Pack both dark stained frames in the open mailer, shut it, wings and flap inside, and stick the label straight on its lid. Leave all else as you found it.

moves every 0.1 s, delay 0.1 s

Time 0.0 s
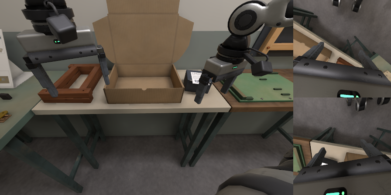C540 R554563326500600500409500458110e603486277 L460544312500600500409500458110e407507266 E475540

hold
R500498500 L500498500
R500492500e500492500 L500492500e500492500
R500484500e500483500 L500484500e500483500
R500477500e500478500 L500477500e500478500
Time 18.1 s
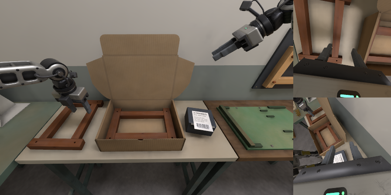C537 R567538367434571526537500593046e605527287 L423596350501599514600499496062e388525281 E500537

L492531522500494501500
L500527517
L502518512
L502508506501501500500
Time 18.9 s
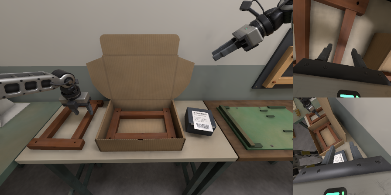C537 R567538367434571526537500593046e605527287 L421607358500599514600500501062e394531287 E500537

L500512499500502500497
L500519498500502500500
L500523499500502500495
L499521499500502500500
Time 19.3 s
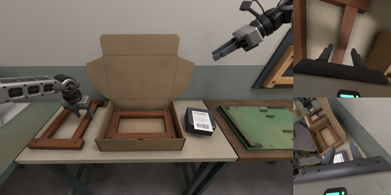C537 R567538367434571526537500593046e605527287 L421615357500599514600500499053e394534288 E500537

L500515500500501500492
L500507500
L500502500500500500460
L500500500500500500460
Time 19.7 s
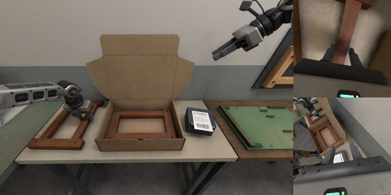C537 R567538367434571526537500593046e605527287 L421619357500599514600500498033e395536288 E500537

L500500500500500500490
L500500500500500500490
L500499499500500500490
L500493499
L499485497
L497476490
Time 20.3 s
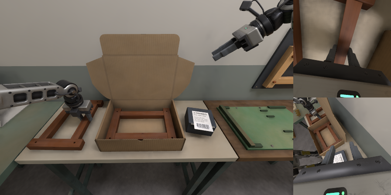C537 R567538367434571526537500593046e605527287 L421616357501599513600499498034e394535287 E500537

L497470478e483481483
L497469465e475480471
L497469454e472485464
L501470449500502501500e473488460
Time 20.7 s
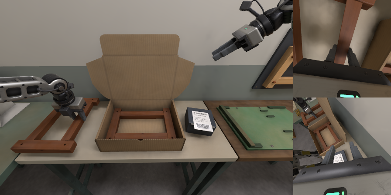C537 R567538367434571526537500593046e605528287 L419604343501599514600500498034e384529276 E500537

L509470447500507501500
L524473447499516501500
L536476451499524501500
L544481458499530501500
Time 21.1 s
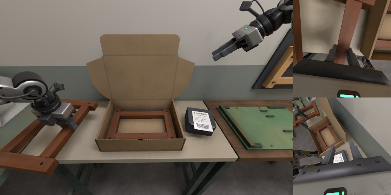C537 R567538367434571526537500593046e605528287 L428593321503599514597500477034e377526263 E500537

L547486466499532501500
L548490476500532501500e512489521
L548492484500532500500e517488528
L548495494500532500500e524488535
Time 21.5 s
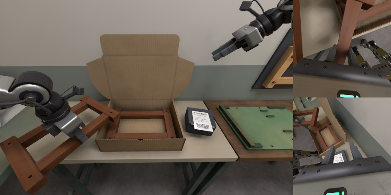C537 R567538367434571526537500593046e605527287 L448589310509599510576500435033e381523270 E500537

L549498501500531501500e529490540
L548499507501530501500e534493540
L546499509501529500500e536495536
L543500512501527500500e536497532
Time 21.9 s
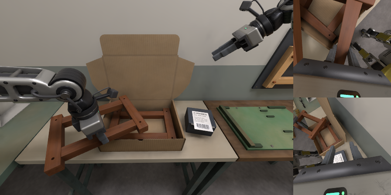C537 R567538367434571526537500593046e605528287 L468589311512599504539499408033e395520286 E500537

L540500516502523500500e535500528
L536501519502518500500e534503524
L533502522501513500500e532502520
L531503524501510500500e533503518
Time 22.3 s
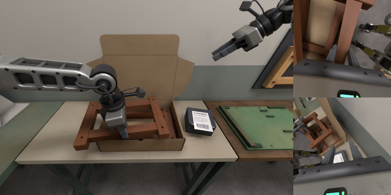C537 R567538367434571526537500593046e605528287 L484590319513599500510498401033e410521297 E500537

L530503525502508499500e530506515
L524503520502505499500e525505511
L515502515502503500500e516501506
L506500508
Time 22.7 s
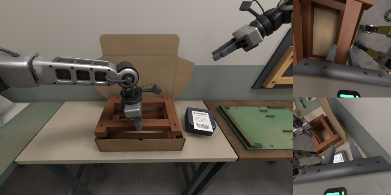C537 R567538367434571526537500593046e605527287 L495592327513599499501498400033e421523302 E500537

hold
L500498500
hold
L500498501502500500500
hold
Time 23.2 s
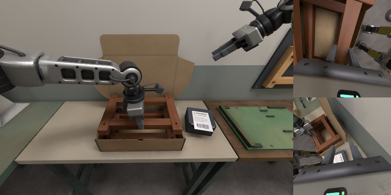C537 R567538367434571526537500593046e605527287 L495592327513599499501499400033e422523303 E500537

L500502501
L500507501502500500500
L500514502
L500522502
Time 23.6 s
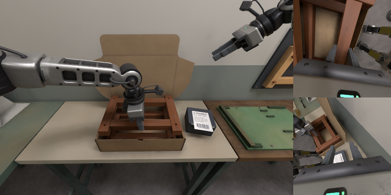C537 R567538367434571526537500593046e605527287 L495595328513599500500500400033e422524303 E500537

L500525502
L500523501
L500517502
L500514501
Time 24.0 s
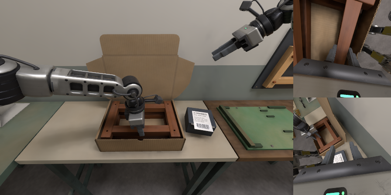C537 R567538367434571526537500593046e605527287 L495605328514599500500500400033e423530304 E500537

L500512501
L499510501
L499506501
L500502501
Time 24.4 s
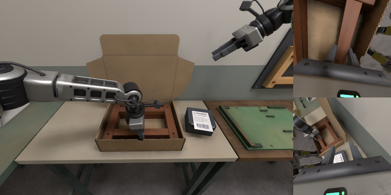C537 R567538367434571526537500593046e605527287 L495610329514599500500500400034e424533304 E500537

L500501500500500500518
L500500500
hold
L500500500
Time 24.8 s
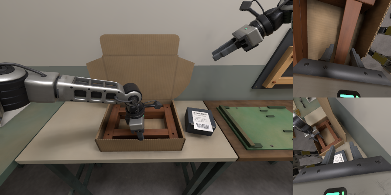C537 R567538367434571526537500593046e605527287 L495610329514599500501500400052e424533304 E500537

L500497500
L500490500
L500478500
L499466500
L493458502500499499500
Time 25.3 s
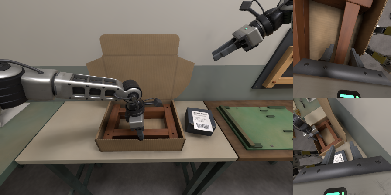C537 R567538367434571526537500593046e605528287 L495604329514599501501501400052e423528303 E500537

L482456505500498496500
L468459509501498493497e462483482
L455464512501497491500
L449468514501496489500
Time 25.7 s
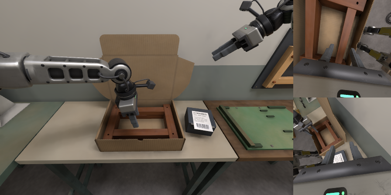C537 R567538367434571526537500593046e605528287 L485586332521598502503502400049e408522296 E500537

L446469515501495489500
L446469515501495489500
L447468516501496488500
L446469516502496488497
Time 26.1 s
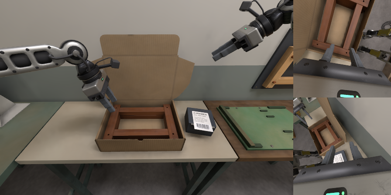C537 R567538367434571526537500593046e605528287 L463572338537593506511502401049e390524282 E500537

L446469516502495489500
L447469516501495489500e486498481
L449468519501496489500
R498503502500499500500 L456470526502496488500
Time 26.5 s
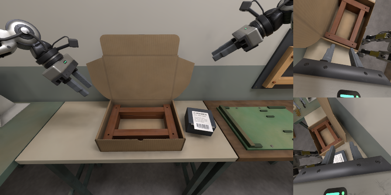C537 R567538367434571526537500593046e605528287 L440558346552585511518502402046e383524274 E500537

R493507504500497500500 L468475535502495488500
R489513507500495500500 L483482542501495490500
R486517509500494500500 L496489546501496492500
R485517510500494500497 L504493540501497494500
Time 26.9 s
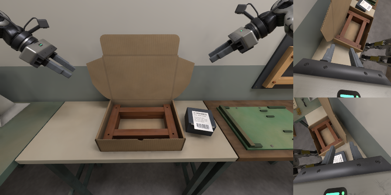C537 R563542369433571523532500595046e601529290 L428548361564575516524501403046e391523284 E500537

R487515508500494500500 L506497528501498496500
R491510505500496500500 L504498516501499498500
hold
L501500502
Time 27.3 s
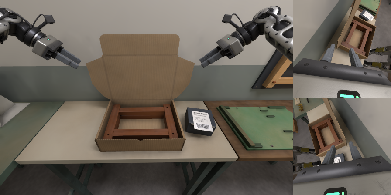C537 R558547372431571518525500597043e596530294 L429547371568571519526500403046e399523291 E500537

hold
hold
hold
hold
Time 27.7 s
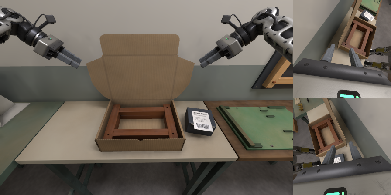C537 R559547372432571518525500597043e596530294 L429547372568571519526500404046e399523291 E500537

R497504501 L503504501
R492508502 L508508502500500500497
R485515504 L514515504
R481519505500500500497 L518519505
R481520504 L519520505
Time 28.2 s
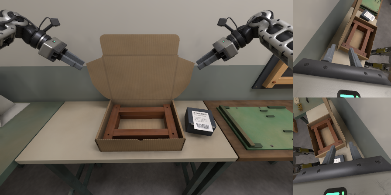C537 R554551374432571518525500597043e595533295 L434551373568571519526500404043e400525292 E500537

R483518503500500500496 L517518504500500499494
R484517503 L516516503
R485516503 L515515503500500500497
R487513502 L513513503
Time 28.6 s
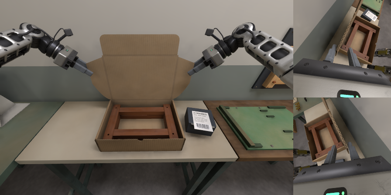C537 R547559375432571518525500597036e593537296 L441559374568570519526500404033e400529293 E500537

R490509501500500500478 L510510501500500500480
R495505499 L506505499
R498502497 L502501497
R500500497 L500500497
